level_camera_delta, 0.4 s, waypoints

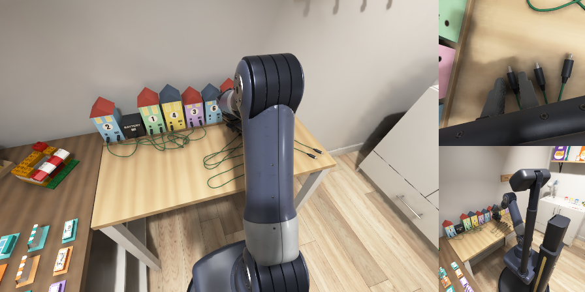R 95 581 612, 29 91 30, 71 0 -70, 22. Base. Head -16 48. Camera 601, 0 74 67, 100 0 0

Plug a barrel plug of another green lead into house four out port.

R500506500500500500478 B500500500
